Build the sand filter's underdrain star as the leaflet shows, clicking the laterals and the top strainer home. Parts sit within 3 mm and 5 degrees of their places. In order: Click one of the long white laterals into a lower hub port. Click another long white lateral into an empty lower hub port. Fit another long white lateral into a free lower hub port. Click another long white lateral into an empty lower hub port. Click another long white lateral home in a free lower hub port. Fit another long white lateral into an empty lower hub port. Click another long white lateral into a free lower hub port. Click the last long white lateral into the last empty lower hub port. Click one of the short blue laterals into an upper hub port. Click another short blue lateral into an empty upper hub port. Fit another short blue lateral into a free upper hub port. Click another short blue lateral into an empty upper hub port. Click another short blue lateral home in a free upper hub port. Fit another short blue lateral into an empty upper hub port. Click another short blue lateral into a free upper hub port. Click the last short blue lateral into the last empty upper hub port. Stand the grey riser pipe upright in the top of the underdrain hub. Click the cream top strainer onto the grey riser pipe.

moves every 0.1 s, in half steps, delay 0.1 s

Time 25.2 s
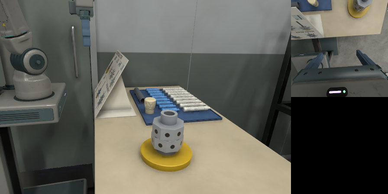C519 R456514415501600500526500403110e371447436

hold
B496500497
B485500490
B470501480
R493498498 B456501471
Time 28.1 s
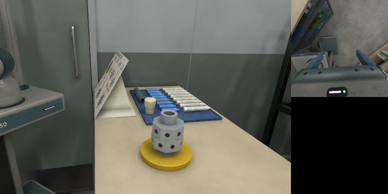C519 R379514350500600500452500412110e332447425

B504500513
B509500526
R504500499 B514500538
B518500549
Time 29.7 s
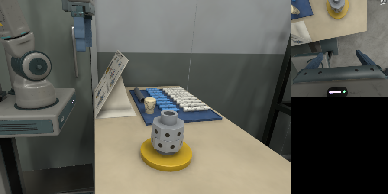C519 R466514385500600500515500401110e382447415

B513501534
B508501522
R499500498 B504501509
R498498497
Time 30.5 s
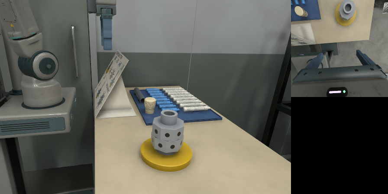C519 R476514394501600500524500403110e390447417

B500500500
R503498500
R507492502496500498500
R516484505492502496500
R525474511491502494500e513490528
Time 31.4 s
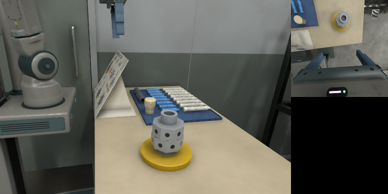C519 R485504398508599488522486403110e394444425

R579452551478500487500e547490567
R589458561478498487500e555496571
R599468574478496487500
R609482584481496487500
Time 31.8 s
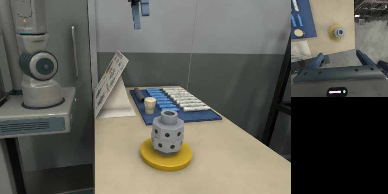C519 R502495410517594472520469407110e404442439

R614498595482494489500e579512571
R619518601485492489500e585520562
R620538603490490490500e590530558
R619560609494488492500e596540556
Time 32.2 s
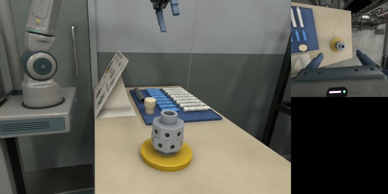C519 R526496432527589462521456413110e421445455

R616580611498490494500e599546547
R609600609503490498500e600554538
R600614603509490499500e597560528
R591624597514492499500e595566518
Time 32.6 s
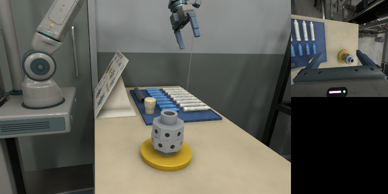C519 R550514456531588464527455415110e442455466

R578628589518496501500e590568508
R567630582521498502500e583570501
R557628575522498503500e575570495
R546620566525500504500e569570489
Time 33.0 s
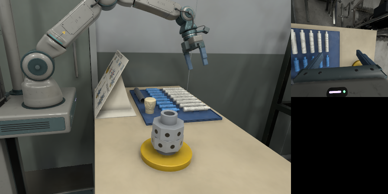C519 R566541475530592477529468410110e462470469

R539610556525504504500e558568485
R530598548524506502500e551562482
R524584539522506503500e543556481
R518572531522508503500e536550481
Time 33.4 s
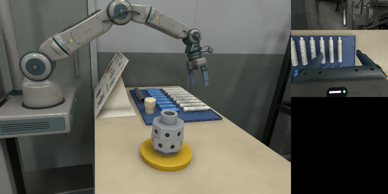C519 R573562486527596490528483406110e475485467

R516560525518508501500e527542483
R511546519514506502500
R509532513511504502500
R506520508508502501500
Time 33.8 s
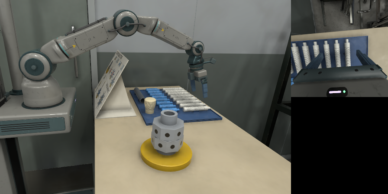C519 R577576492524597503523497403110e482495464

hold
hold
R500498500
hold
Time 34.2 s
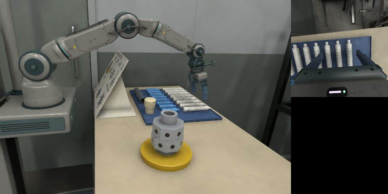C519 R577578493523597505522500403110e483497463

hold
R497510502500500500460
R496522505500502500460
R498534507500502500460
R498542507499500498468
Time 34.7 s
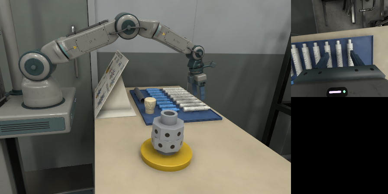C519 R577581493523597505521500402056e483498463

R495544504
R498538501
R500530500
R500526500
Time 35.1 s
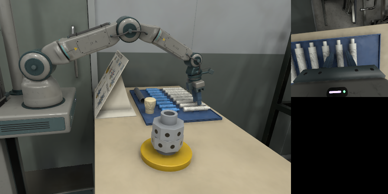C519 R576590494524597505522499402038e485501465

R500518500
R499512498
hold
hold
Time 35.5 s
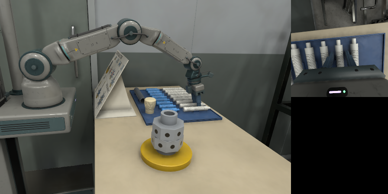C519 R576593494524597505522499402038e485503465

hold
R500500500500500500462
hold
hold
hold
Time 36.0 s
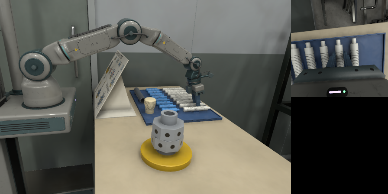C519 R576593494524597505522499402023e485503465

hold
hold
R500482500
R500466500500502500500
R502462499502510499500
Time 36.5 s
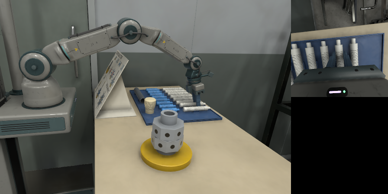C519 R576591494524597505522499402023e485503465

R499470496500522500500
R497470490500536500500
R497464482500546500500
R494464472500550500500
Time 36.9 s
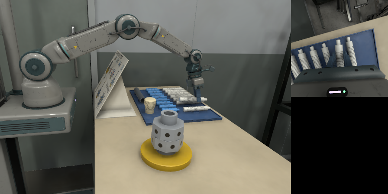C519 R576584493525597501502500400023e483499466

R493468463500552500500
R491474454498552501500
R488478447498552501500
R487482438500554500500
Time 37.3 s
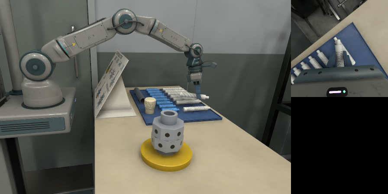C519 R575578484523597491464500407023e480495469

R485486432500554500500
R484492427500552500500
R484496427500552500500
R483498423500552500500
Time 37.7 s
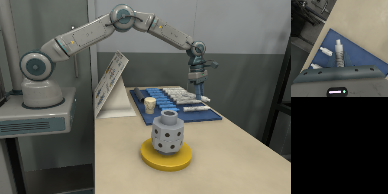C519 R572576469518597483431500428023e479491467

R482500421498552501500e505498476
R481504420498554501500
R482506421500554500500
R481508420500552500500
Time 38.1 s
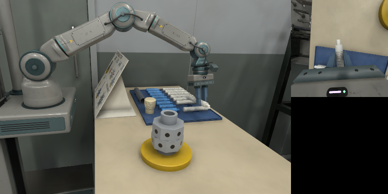C519 R568576452510597478408500460023e480491463

R483508419500552500500
R483508419500552500500
R482510421500552500500
R482512424498552501500
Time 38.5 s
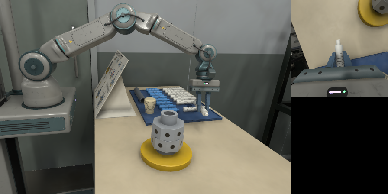C519 R565578435501597476400500498023e482493458

R483510423498552501500
R485510425500552500500
R484512427500552500500
R484510430500552500500
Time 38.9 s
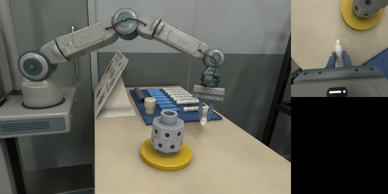C519 R562580419491597478407500537023e485497451

R486510433499552498500
R485510439499552498500
R485510446500552500500
R486510453500552500500
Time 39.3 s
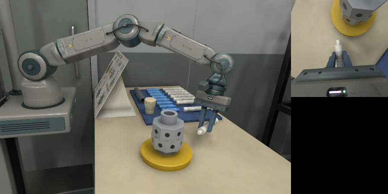C519 R559583405484597482428501569023e487503442

R483508460500552500500
R483508473500550500500
R484504482500546500500
R486504488500538500500
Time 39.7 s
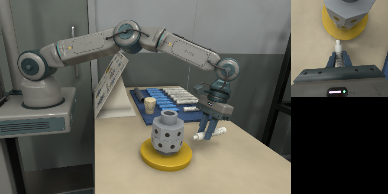C519 R556584397478597490459500591023e489508435

R488504494500528500500
R489502498500516500500
R490502500
R492502499500502500500
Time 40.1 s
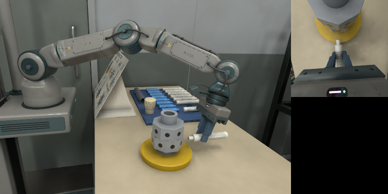C519 R553585396477597494476500597023e489509433

hold
hold
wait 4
R496498501
R494494502
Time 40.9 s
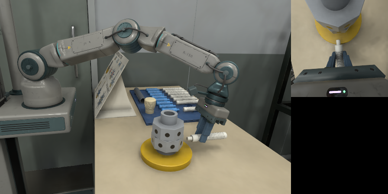C519 R552585396477597494477500597023e488508433

R494492505
R491494504
R488496501
R489498498
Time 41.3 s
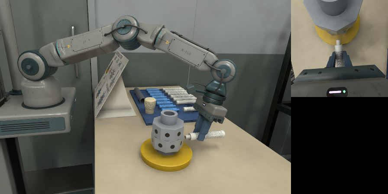C519 R551584397477597494477500597023e488505435

R490498497
R489500498
R489500498
R489500498
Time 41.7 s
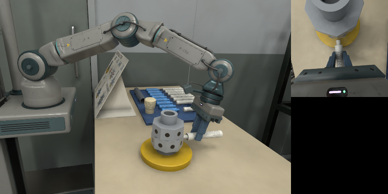C519 R548584396477597494477500597023e487502436

R488498497
R488498497
R489500498
R489500498
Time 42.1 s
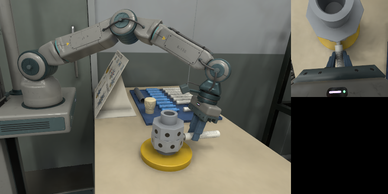C519 R546584395477597494477500597023e486500436

R489500498
R488500497
R488500497
R489500498
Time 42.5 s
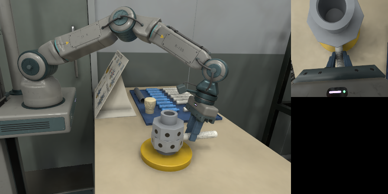C519 R544584395477597494476500597023e485498437

R485500496
R480500497
R476500495
R497498500500500500500
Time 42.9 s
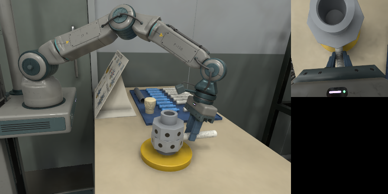C519 R543584395478597494476501597023e484496438

R497500500
hold
hold
hold
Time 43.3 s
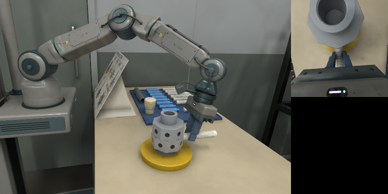C519 R543584395479598494476501597023e484496438

hold
R499502498500502503500
R503502500
hold
R504502499
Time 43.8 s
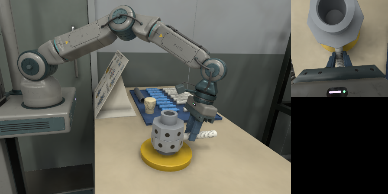C519 R543584395478597494476500597023e484497437

hold
hold
R502500499500500500500
hold
hold
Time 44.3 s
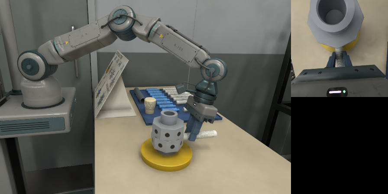C519 R543584395478597494476500597023e484497437

hold
R500500500
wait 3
R500500500500500500515
hold
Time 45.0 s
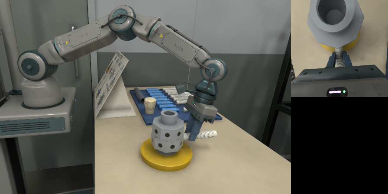C519 R543584395478597494476500597023e484497437

hold
hold
R500496500
R503478500
R506464501
